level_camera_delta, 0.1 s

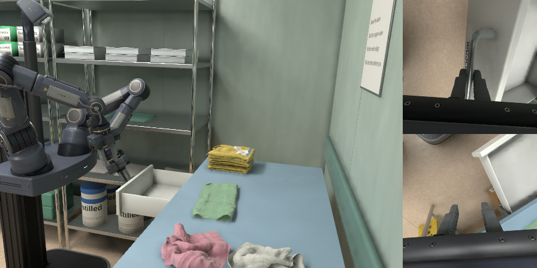R -342 422 1242, 18 98 12, 64 -21 74, 39. L -341 633 1549, 53 83 -15, 80 -55 -22, 12. Base. Camera 1409, 1 24 97, 100 -3 0

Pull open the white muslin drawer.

R500500500 L499500501500500500518 B500500500
